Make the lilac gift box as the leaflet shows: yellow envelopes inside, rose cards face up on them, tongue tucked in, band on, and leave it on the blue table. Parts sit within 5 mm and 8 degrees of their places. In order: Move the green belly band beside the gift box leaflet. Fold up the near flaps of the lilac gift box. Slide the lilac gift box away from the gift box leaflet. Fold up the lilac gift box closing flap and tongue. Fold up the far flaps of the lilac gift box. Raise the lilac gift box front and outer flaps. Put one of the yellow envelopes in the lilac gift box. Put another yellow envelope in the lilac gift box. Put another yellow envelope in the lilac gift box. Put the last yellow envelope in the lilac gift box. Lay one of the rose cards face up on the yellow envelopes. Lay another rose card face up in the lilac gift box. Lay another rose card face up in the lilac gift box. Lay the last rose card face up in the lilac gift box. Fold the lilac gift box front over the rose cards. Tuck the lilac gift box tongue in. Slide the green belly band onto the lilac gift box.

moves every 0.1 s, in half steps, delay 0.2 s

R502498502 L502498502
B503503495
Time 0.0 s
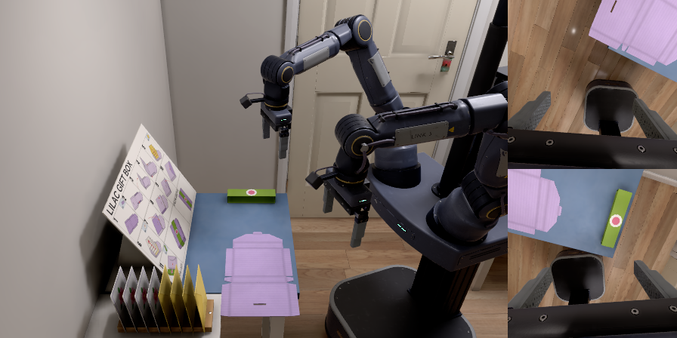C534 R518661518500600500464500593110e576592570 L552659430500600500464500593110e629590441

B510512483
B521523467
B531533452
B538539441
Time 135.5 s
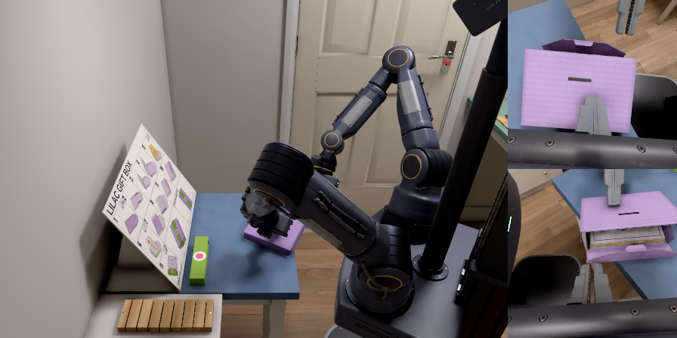C534 R545711502467572439413500548005e614617569 L522710482528582550587500451000e514604401

R491518497
hold
L502506498
R502498500
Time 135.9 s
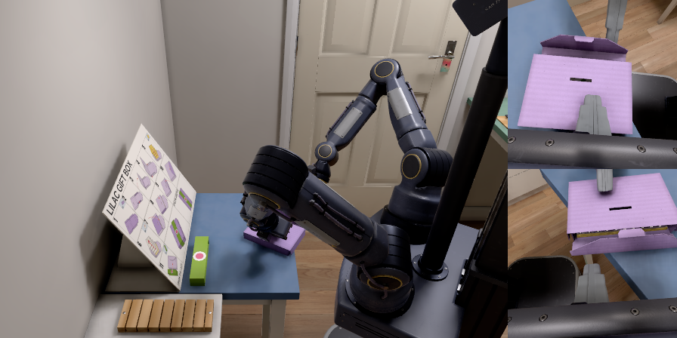C534 R541720503465570438413500548000e609627573 L522712482528582551587500451000e513605401

hold
hold
R494498487
R487496474
R487488474
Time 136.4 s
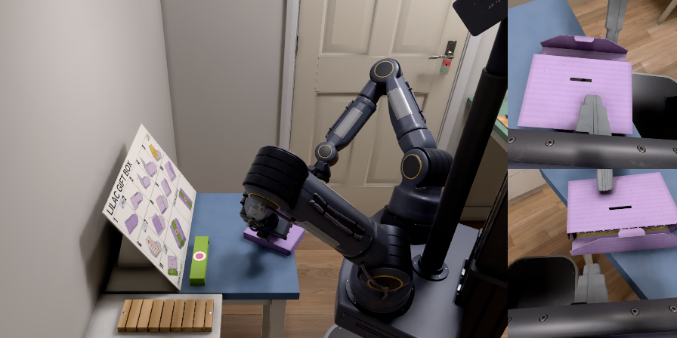C534 R541720503465571438413500549000e609627573 L522712482528582551587500451000e513605401

R491480483
R488476490
R478480492
R469486497
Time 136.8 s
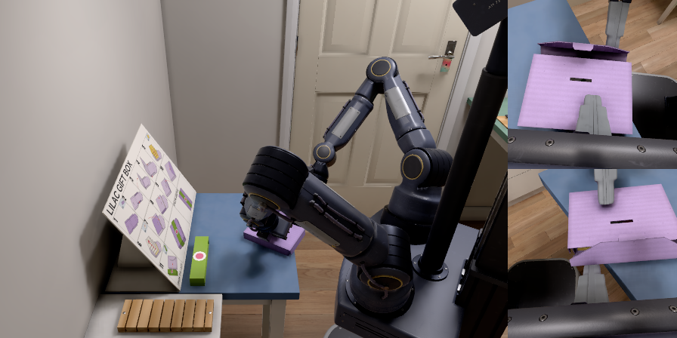C534 R539718498466571438413500549000e605625571 L522712482528581551587500451000e513605401

R468490501
R476488502
R484486499
R488482492
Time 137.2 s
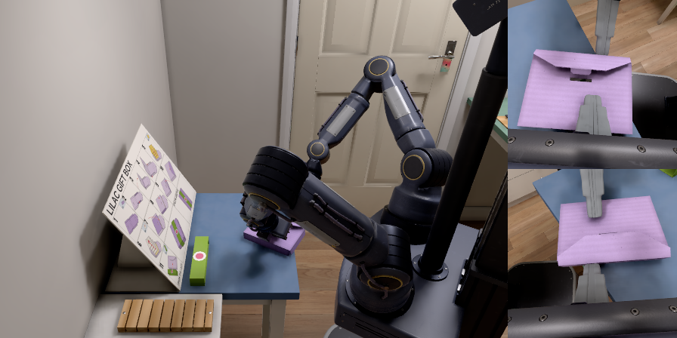C534 R533715498466571438413500548000e602623570 L522712482528582551587500451000e513605401

R489482484504500497500
R493490483520500488500
R496498489539500477500e438402395
R499502494548500474500
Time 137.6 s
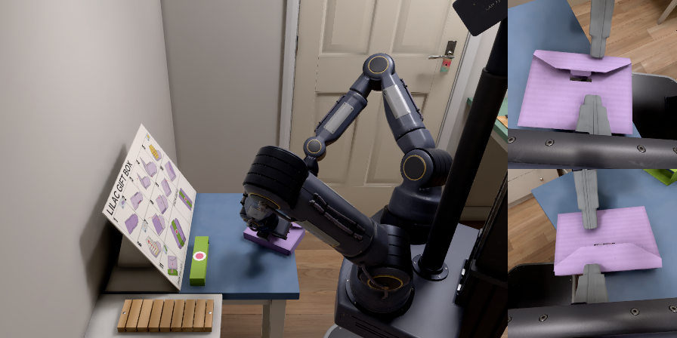C534 R530712496467573440413500549000e600621567 L522712482528582551587500452000e513605401

R500502498548500472500
R502502500546500474500
R502504500544500474500
R502504500543500477500
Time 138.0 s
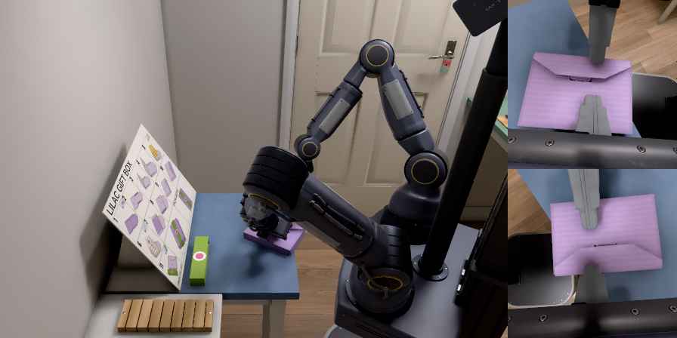C534 R530712495482592466412501548000e588602544 L522712482528581551587500452000e513605401

R500504500541500477500
R500504500541500479500
R500504500537500480500
R500504500524500488500
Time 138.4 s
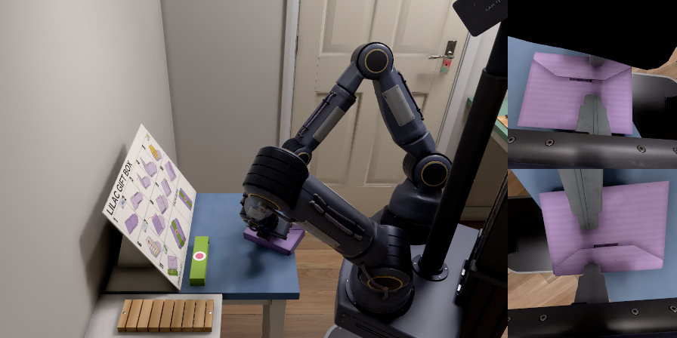C534 R530713495498600495413500549000e580596523 L522712482528581551587500452000e513605401

hold
hold
hold
R502484502 L504482497
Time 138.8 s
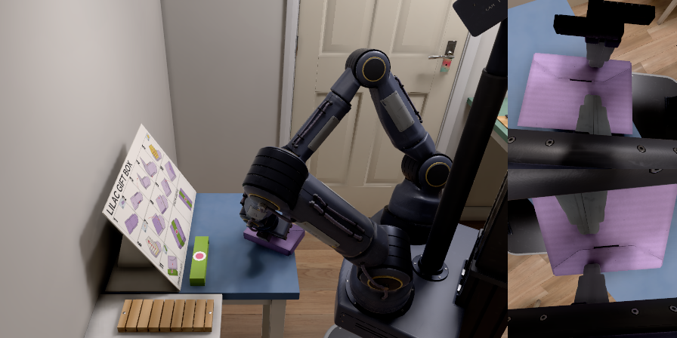C534 R530713495504599510413499548000e575597512 L522712482528581551587500452000e513605401

R504466501496502499540 L495460495496498501540
R517468505479516495540 L454454479483486505540
R532484511458532493540 L406462459467472508540
R538494518448540491540 L378472448461466509540
R537494516446544491534 L371478443459464511540
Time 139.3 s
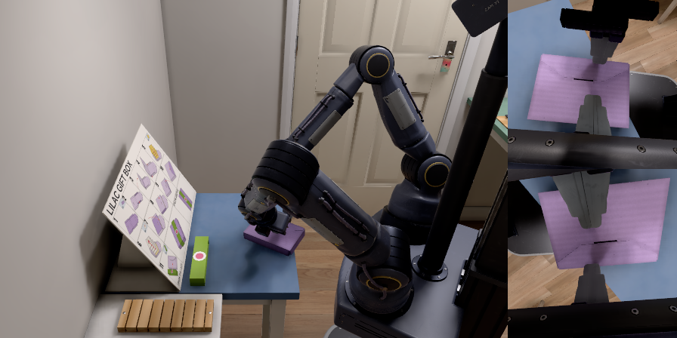C534 R530708495506600504415503552000e579595516 L518706480525584548589499455000e519600400

R535492514446544491500 L370494439457462511539
R533490515446542491500 L372506439457462511500
R531490515444542491500 L381516443461466511500
R531492513446542491500 L398518450465470510500
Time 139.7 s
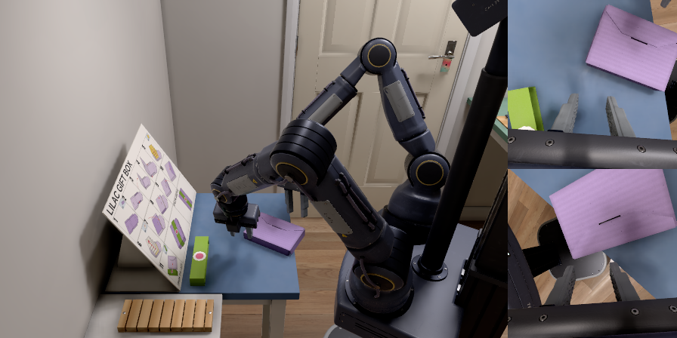C534 R538706498508593465434531568045e587597535 L493702468510596527598495479044e524595406

R528496509446542491500 L425516462473478507500
R523500506446542491500 L447510473481484505500
R516504501446542491500 L475504486490492504500
R514506498446542491500 L493502495
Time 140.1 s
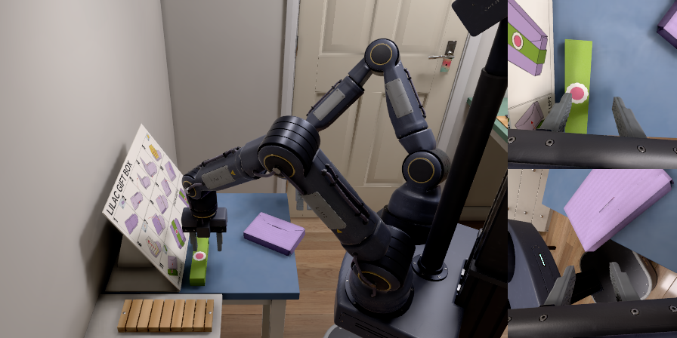C534 R543705501498573431458562567045e596604552 L472705458502600504600498501054e519599415

R509510494446542491500
R505514493446542491500
R505518491446542491500
R503518491448542491500
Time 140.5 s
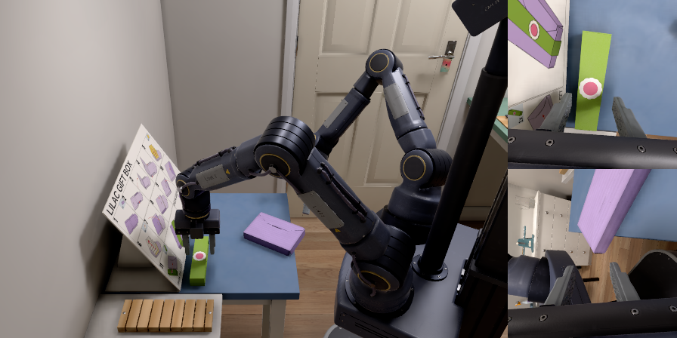C534 R546706501478543412481586547045e604618567 L468706456500600500600500505054e517600417

R501518492448542491500e543620548 L502498498
R498520490450540492500
R492526479467526495500
R487530470
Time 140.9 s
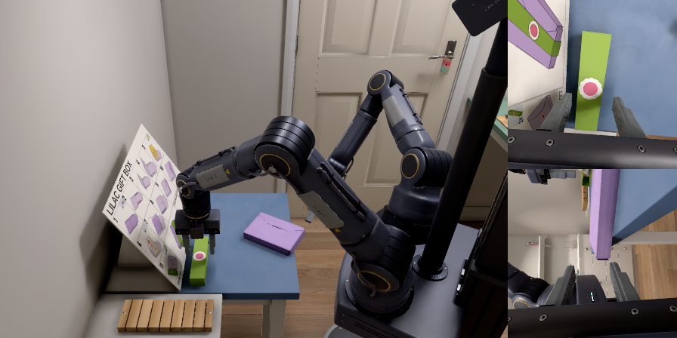C534 R546710500453511412497599515045e612641579 L468706456500600500600500505054e518600417

R490522475
hold
hold
hold
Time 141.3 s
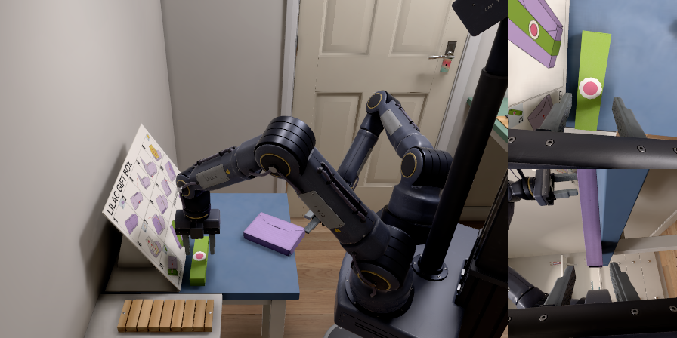C534 R544715495443500418500600500045e614658582 L468706456500600500600500505054e518600417

hold
hold
R500498498 L502500498
hold
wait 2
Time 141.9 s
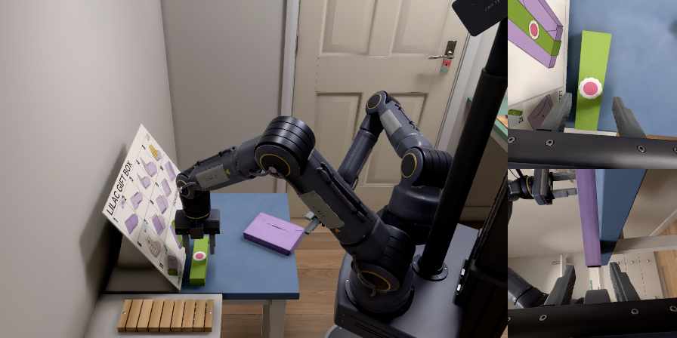C534 R544715495444500417500600500045e613658582 L468706456500600500600500505054e518600417

R492500479 L497506509500502500500
R481498461 L494516515500506500500
R475498449 L496528513
R478498453500498500496 L499534504
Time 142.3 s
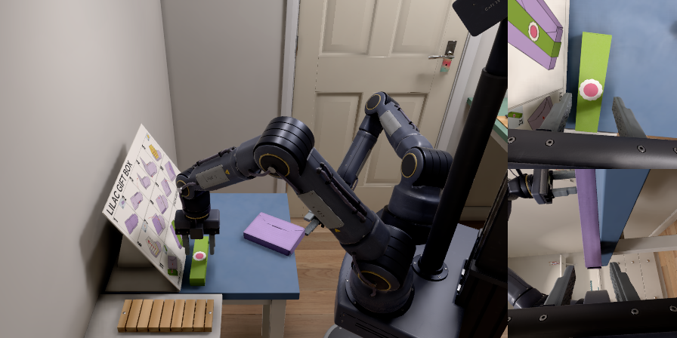C534 R543716493444500417500600500045e613659582 L468707457500600500600500504054e517600418

R487498470 L502536498
R496498487 L502536498
L502522498
R502498500500500500496
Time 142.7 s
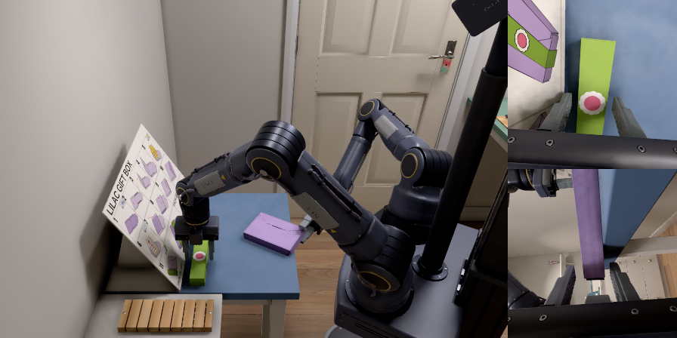C534 R539715485445500417500600500045e608665582 L467714458500600500600500502054e514604420

hold
R502500500500500500496
hold
R502500500500500500496
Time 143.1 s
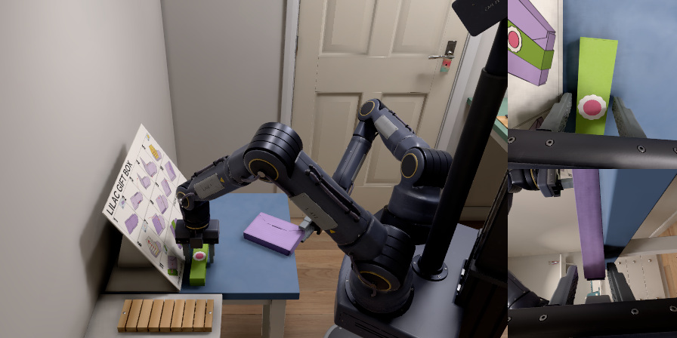C534 R539715485445500417500600500034e608665582 L467716458500600500600500502054e513605421

hold
R500498498500500500496
hold
R502498498500500500496
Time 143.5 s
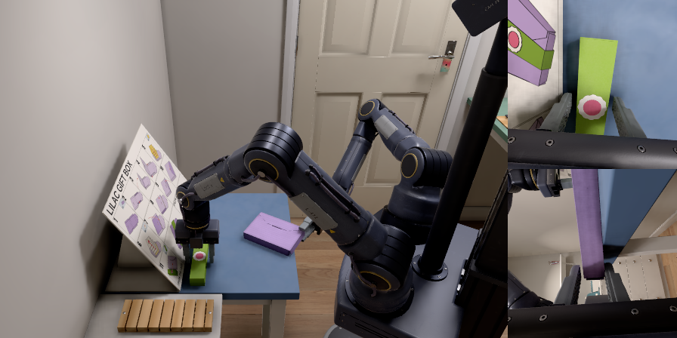C534 R539715485445500417500600500027e608665582 L467716458500600500600500502054e513605421

R502500500
L502500500500500500497
hold
R502498498500500500496
hold
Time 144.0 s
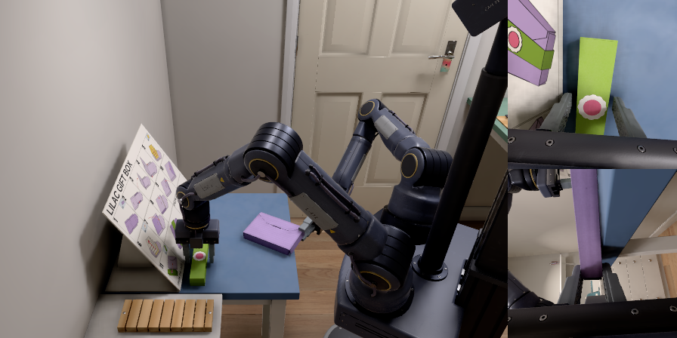C534 R539715485444500417500600500025e608665582 L467716458500600500600500502054e513605421

hold
L502498498500500500497
hold
L502498498500500500497
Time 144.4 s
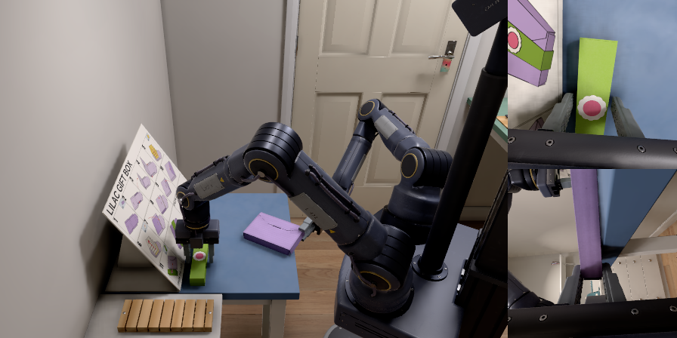C534 R539715485444500417500600500025e608665582 L467716458500600500600500502051e513605421

hold
L500498500500500500497
hold
L502500500500500500497
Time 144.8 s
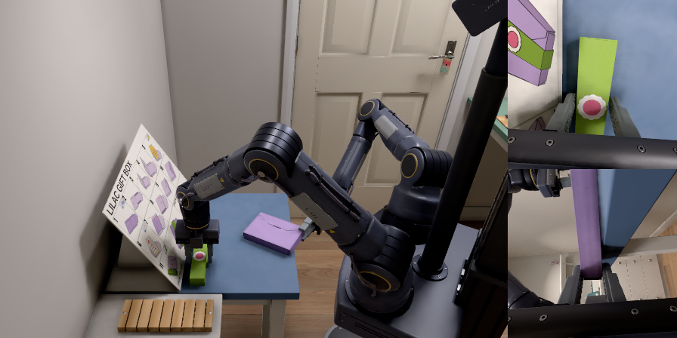C534 R539715485444500417500600500025e608665582 L467716458500600500600500502045e513605421

hold
L502498498500500502497
hold
hold
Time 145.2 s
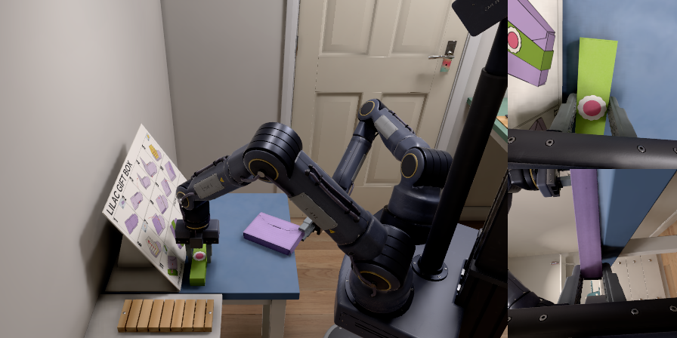C534 R539715485444500417500600500025e608665582 L467716458500600500600500502039e512605421

L502496500
L502480500
L504462499502498500500
L523454502502484500500
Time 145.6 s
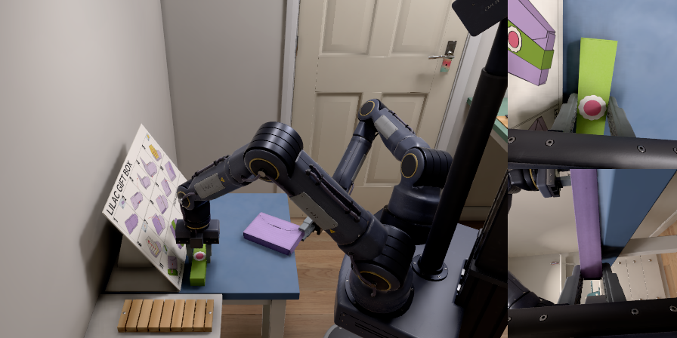C534 R539715485444500417500600500025e608665582 L467716458500600500600500502037e513605421

L547460504500468500500
L568474509500456498500
L575490510500450498500
L579498509500446500500
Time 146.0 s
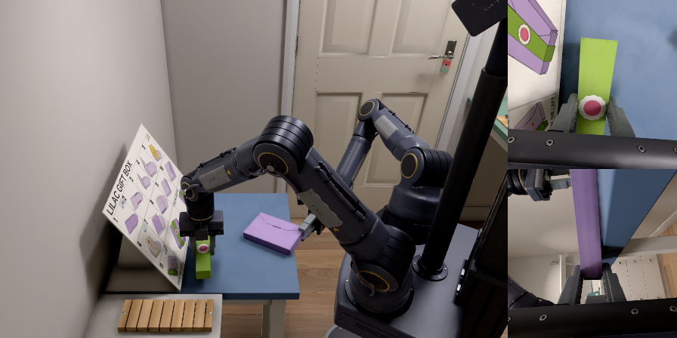C534 R539715485445500417500600500025e608665582 L472708459500600500599500513037e518599419

L581498511500444500500
L581498511500446500500
L579502509500446498500
L576508507500446498500
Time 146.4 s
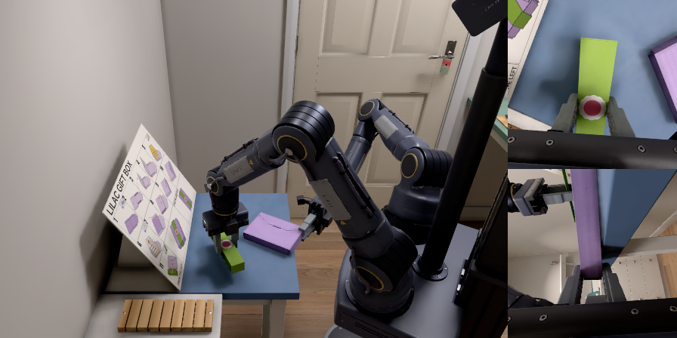C534 R539715485445500417500600500025e608665581 L488707461500600500588500548037e527593421

L572516508500446500500
L560522506500452500500
L547524504500462500500
L525516502500478500500
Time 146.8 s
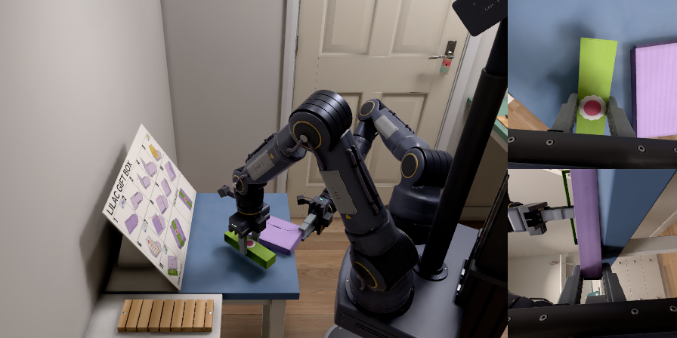C534 R539715485445500417500600500025e608665581 L503709464500600500563500577037e534589425

hold
hold
hold
L500512498
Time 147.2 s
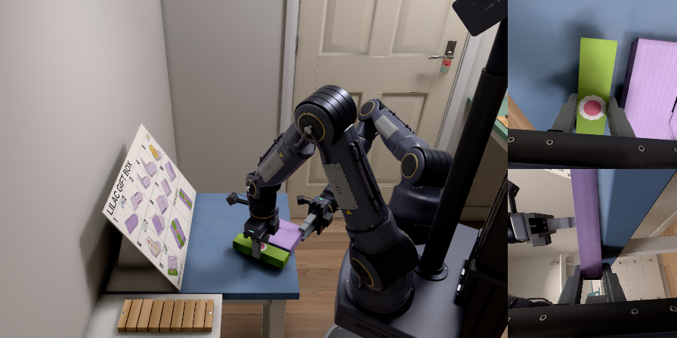C534 R539715485444500417500600500025e608665581 L509712465500600500548500588037e536589429

L500524498500500500511
L502522498
L502508500
hold
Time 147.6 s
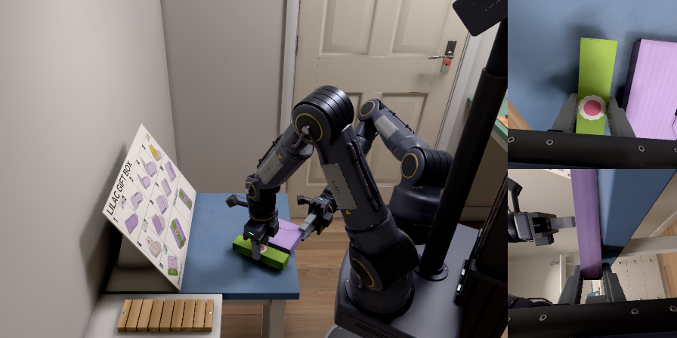C534 R539715485444500417500600500025e608665581 L509715464500600500548500588037e535590431

hold
hold
L500494498
L500474498
